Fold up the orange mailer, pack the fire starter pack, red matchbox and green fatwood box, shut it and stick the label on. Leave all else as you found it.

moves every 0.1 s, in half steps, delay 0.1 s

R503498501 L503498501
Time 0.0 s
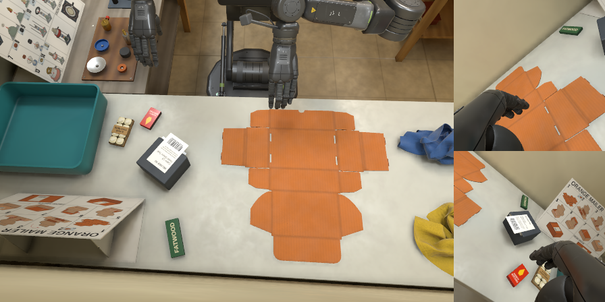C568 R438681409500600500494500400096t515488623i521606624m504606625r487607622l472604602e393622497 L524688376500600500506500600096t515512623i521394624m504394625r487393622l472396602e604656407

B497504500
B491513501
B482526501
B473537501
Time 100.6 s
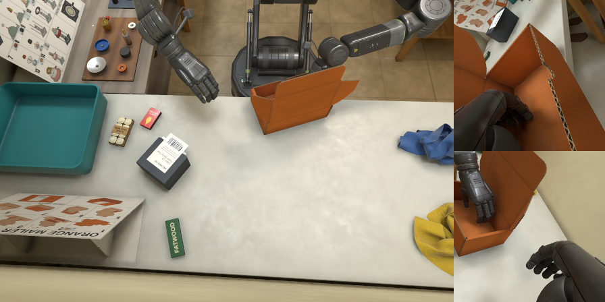C568 R469694381509599495579490439066t515506624i521587625m504588625r488588622l473587610e426662469 L550732380510597477587502549067t514496624i520415625m504413625r488412622l474411609e640679430

L523514445t501497500
L520512457t500496500l498499500
L513500481
L506480504t500497500
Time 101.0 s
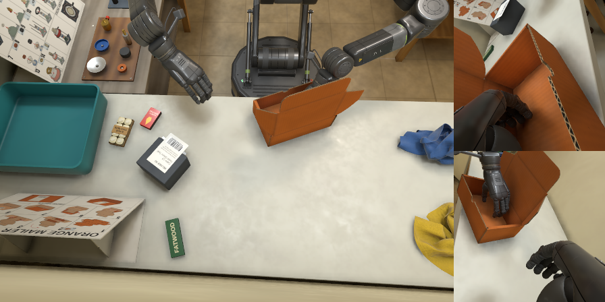C568 R468694380507600495581492442067t515506624i521587625m504588625r488588622l473587610e427661468 L552732372511597477587502549066t515494624i520413625m504413625r488412622l474411609e638678429

L501440522e512468501
L498400530t500501500e512446499
L494376538e508436500
L492392538e504446500
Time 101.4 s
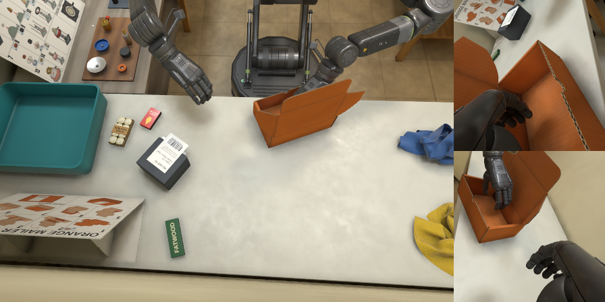C568 R468693380507600495581492442067t515506624i521587625m504588625r488588622l473587610e427661468 L552718377510597477587503550065t515493624i521413625m504413625r488412622l472410609e641670429

L495432524
L501478510502500500500
hold
hold
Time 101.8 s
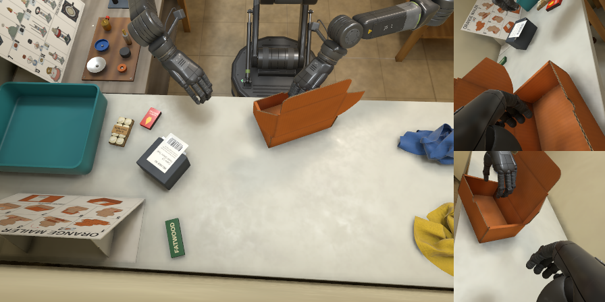C568 R468694380507600495581492442067t515506624i521587625m504588625r488588622l473587610e427661468 L551709380510597477587502550066t515494624i521413625m504413625r488412622l472410609e641666429

hold
R502496506 L502488506
L503480510
L502480508
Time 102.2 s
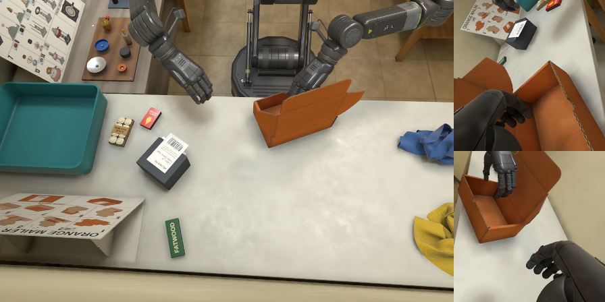C568 R468693381507600495581492442067t515506624i521587625m504588625r488588622l473587610e427661469 L551708380510597477587502550066t515494624i521413625m504413625r488412622l472410609e641665430

R502498504 L502490506
hold
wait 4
R500498504 L504498502
hold
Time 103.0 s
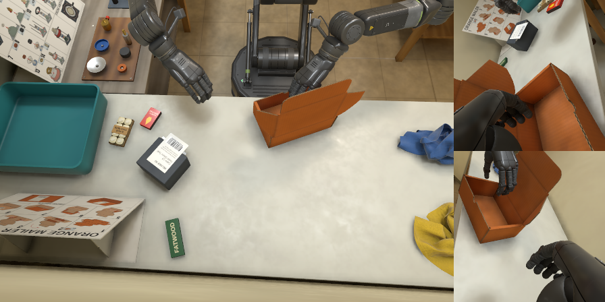C568 R468694381507600495581492442067t515506624i521587625m504588625r488588622l473587610e426661469 L551706381510597477587502550066t515494624i521413625m504413625r488412622l472410609e642665430

hold
R502496504
hold
hold
L521492523502498502500
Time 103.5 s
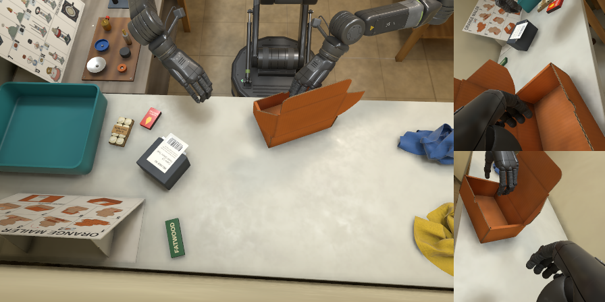C568 R468693381507600495581492442067t515506624i521587625m504588625r488588622l473587610e426661469 L552706381510597477587502550066t515494624i521413625m504413625r488412622l472410609e642665430

L545486546504494504500
L574478570506490506500
L593476583506488508500
L609476588509486510500e606494578
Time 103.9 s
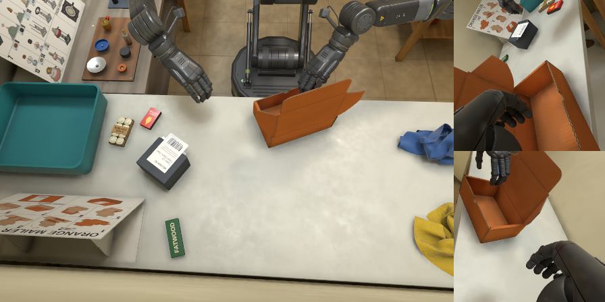C568 R468693381507600495581492442067t515506624i521587625m504588625r488588622l473587610e426661469 L563703392508598481584504554066t515494624i521413625m504413625r488412622l472410609e655664437

L619476584509484510500e611494596
L628476571511484511500e608496612
L635476557511484511500
L642476540511484511500
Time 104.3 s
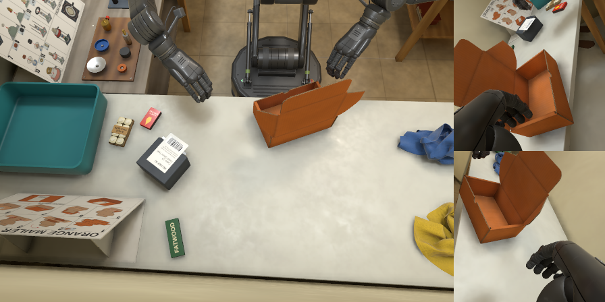C568 R468693381507600495581492442067t515506624i521587625m504588625r488588622l473587610e426661469 L586699406502599487578507563066t515494624i521413625m504413625r488412622l472410609e675664458

L644478526511484511500
L647478512509484512500
L644480504507486510500
L628482501504490506500
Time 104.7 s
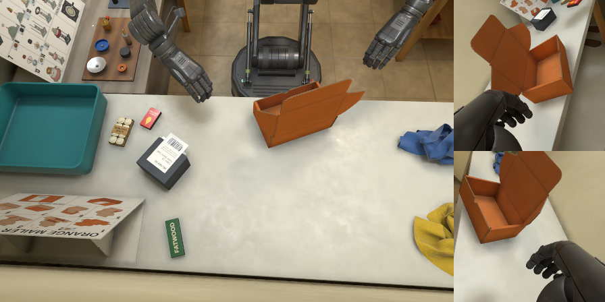C568 R468693381507600495581492442067t515506624i521587625m504588625r488588622l473587610e426661469 L613695409496600492570509571066t515494624i521413625m504413625r488412622l472410609e687666482

L606486500504494504500
L578492500
L558494501502498502500
L530496502
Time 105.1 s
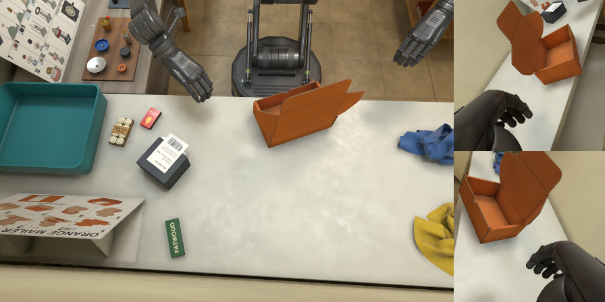C568 R468693381507600495581492442067t515506624i521587625m504588625r488588622l473587610e426661469 L629694409494600493568509573066t515494624i521413625m504413625r488412622l472410609e689666493

R500498502
L500498502
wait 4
L498498502
hold
hold
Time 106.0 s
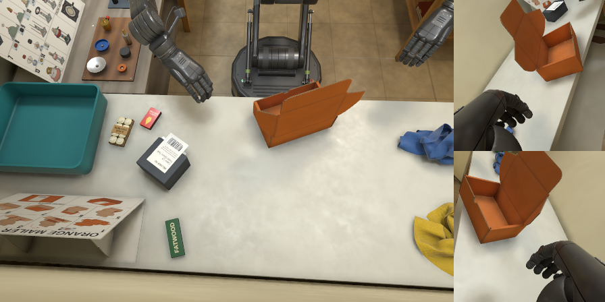C568 R468693381507600495581492442067t515506624i521587625m504588625r488588622l473587610e426661469 L631694409494600494568509573066t515494624i521413625m504413625r488412622l472410609e690666494

hold
B501497502
B505490509
B511479519
B517468528
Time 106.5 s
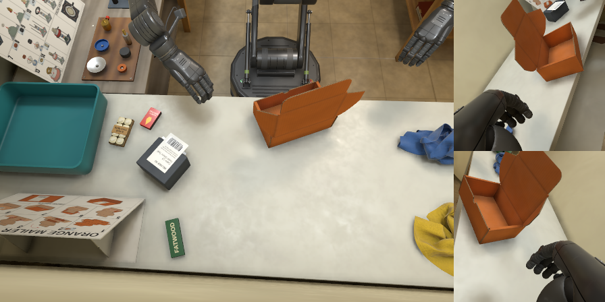C568 R469693378506600495582492444067t515506624i521587625m504588625r488588622l473587610e424662464 L631694410494600493566509575066t515494624i521413625m504413625r488412622l472410609e686666495

B522458536
B526450543
B529445549
L500498500 B532442552
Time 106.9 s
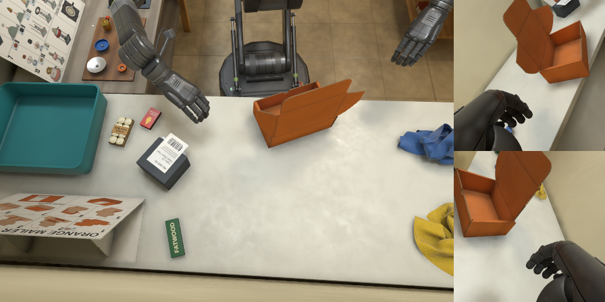C568 R465693358507600496588492454067t515506624i521587625m504588625r488588622l473587610e412662439 L622693410495600493557509582066t515494624i521413625m504413625r488412622l472410609e668666501

B532442552
B531442551
B529446548
B526452542
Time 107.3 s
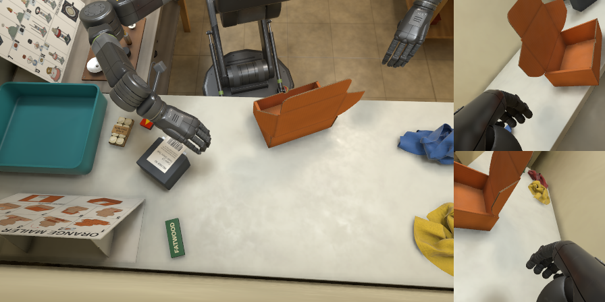C568 R466694335508600497594492468067t515506624i521587625m504588625r488588622l473587610e402661407 L614693408496600492544509589066t515494624i521413625m504413625r488412622l472410609e646666506

B521460535
B516470527
B510481517
B504491508
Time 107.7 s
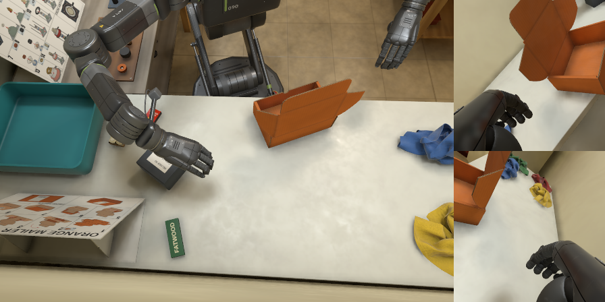C568 R469694321508600498597492476067t515506624i521587625m504588625r488588622l473587610e398661388 L609693407497600492536509593066t515494624i521413625m504413625r488412622l472410609e634666508

hold
hold
hold
hold
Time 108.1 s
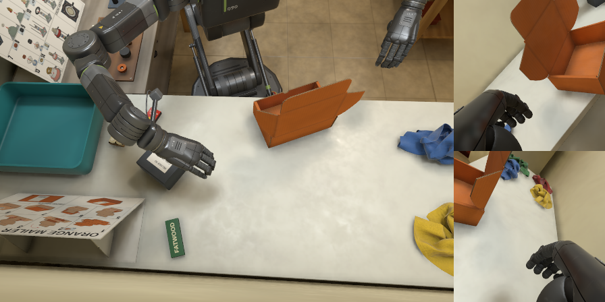C568 R469693322508600498597492476067t515506624i521587625m504588625r488588622l473587610e398661388 L610693408497600492536509593066t515494624i521413625m504413625r488412622l472410609e633666508

hold
hold
hold
hold
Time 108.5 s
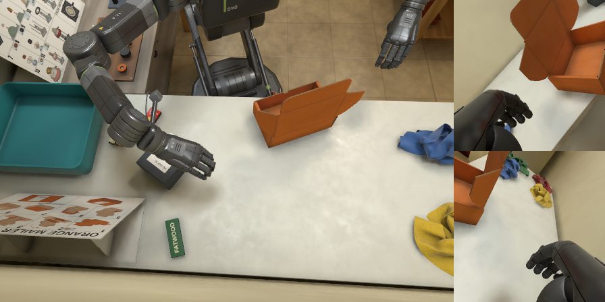C568 R469693321508600498597492476067t515506624i521587625m504588625r488588622l473587610e398661388 L610694408497600492536509593066t515494624i521413625m504413625r488412622l472410609e633666508

hold
hold
R475504517t500495500i500505500m500505500r500505500l499507498
R449508533497500501500t500489500i500511500m500511500r500511500l500507497
R417514552496502501500t500485499i500515499m500515500r500516500l500511496
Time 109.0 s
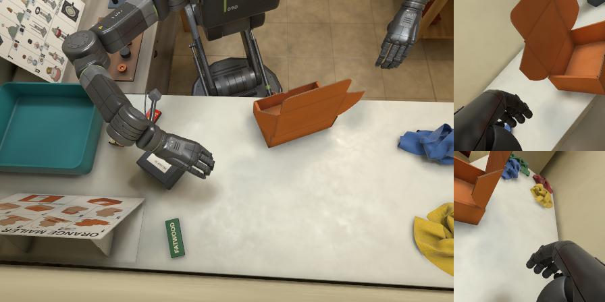C568 R465694324508600497597492476076t515502624i521592625m504593625r488593622l473591609e394662391 L610694407497600492536509593066t515494624i521413625m504413625r488412622l472410609e633666508

R400518565495502503500t500488499i500511499m500512500
R387522574495502503500i500506500
R384522575492502504500l499507497
R383524577492502504500l499506497
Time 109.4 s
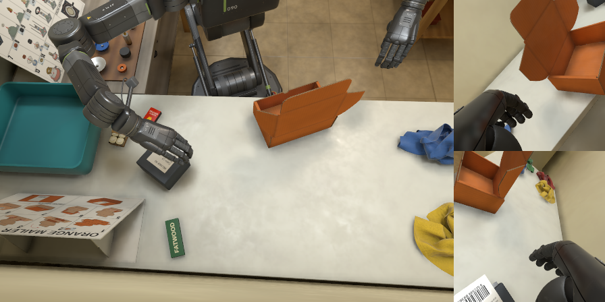C568 R445698336506600493596492475096t515490623i521604625m504604625r488604622l473598605e379665408 L610693408497600492536509593066t515494624i521413625m504413625r488412622l472410609e633666508

R383524577492502506500
R383522577492502506500
R381522576492502504500e458512619
R384522575492502504500e471510619
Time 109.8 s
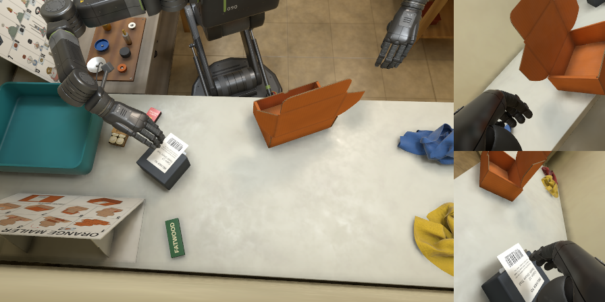C568 R423703351503599486596494474096t515489623i521604625m504604625r488604622l472603603e369667431 L610693408497600492536509593066t515494624i521413625m504413625r488412622l472410609e633666508

R389522572492502504500e480514609
R402520564
R419516553497500503500
R439512538
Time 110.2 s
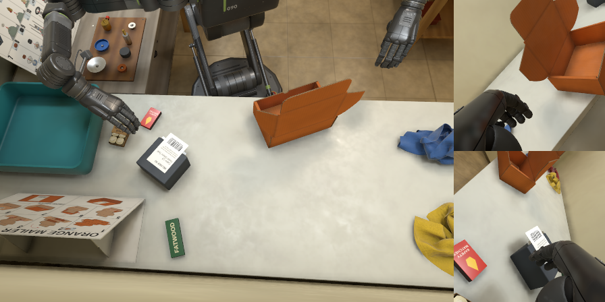C568 R404707363501598482596494473096t515489623i521604625m504604625r488604622l472603603e366669449 L609693408497600492536509593066t515494624i521413625m504413625r488412622l472410609e633666508

R455508527
R476504515
hold
hold
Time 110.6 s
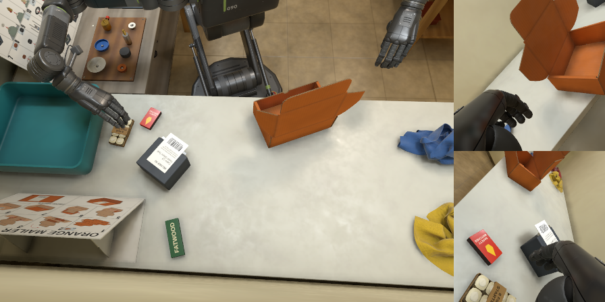C568 R397708367500598482596495473096t515489623i521604625m504604625r488604622l472603603e366669454 L609693408497600492536509593066t515494624i521413625m504413625r488412622l472410609e633666508

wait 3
R501500496
hold
hold
R500498500
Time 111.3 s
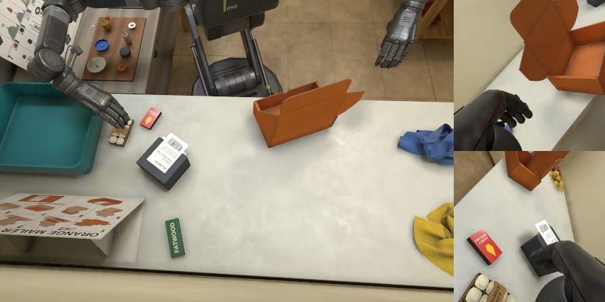C568 R398709366500598482596495473096t515489623i521604625m504604625r488604622l472603603e366669453 L609693408497600492536509593066t515494624i521413625m504413625r488412622l472410609e633666508

hold
hold
R498538499500498500500t500506501i500494501m500495500r500496500l500497502
R496574499500496500500
R496596499500496500500i500496500m500495500r500496500l500497502
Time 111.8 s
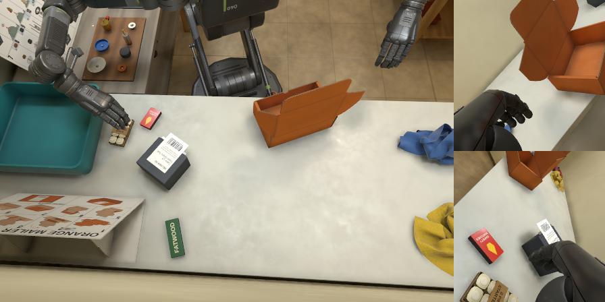C568 R397715366500598482596495474091t515494624i521599626m504601625r488601622l472601604e366669453 L610693408497600492536509593066t515494624i521413625m504413625r488412622l472410609e633666508

R498582499t500507501i500498500m500499500r500497500
R502552501t500501500i500501500m500499500r500498500
Rt500499500i500501500
hold
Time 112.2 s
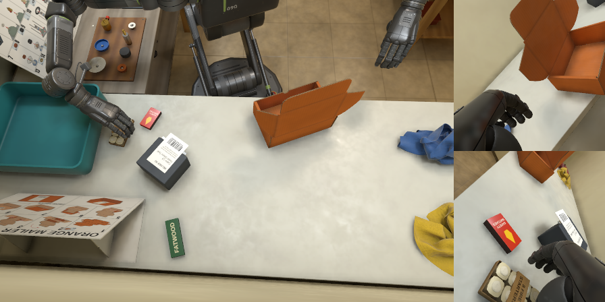C568 R397726366501598482597495475087t515497625i521599626m504599625r488599622l473598606e366670453 L609693408497600492536509593066t515494624i521413625m504413625r488412622l472410609e633666508

hold
R500498500
R500508500t500504500i500496500m500495500r500495500l500495502
R498526499500502500500
R498534499500504500500t500504500i500496500m500495500r500495500l500495502
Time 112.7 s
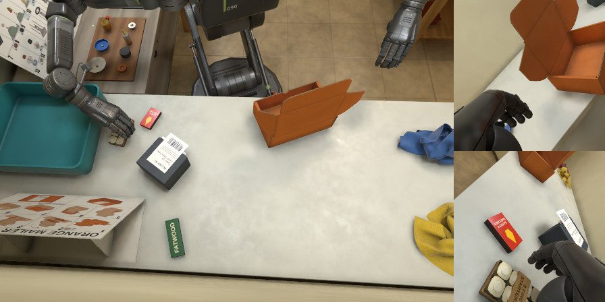C568 R397728366501598482597495475082t515498625i521595626m504595625r488595622l473592608e366670452 L609693408497600492536509593066t515494624i521413625m504413625r488412622l472410609e633666508

R500528500t500504500i500496500m500495500r500495500l499494501e500506500
R500514500t500504500i500496500m500495500r500495500l499495501e500506500
Rt500504500i500496500m500495500r500495500l499497500e501508498
Rt500504500i500496500m500495500r500495500l499501499
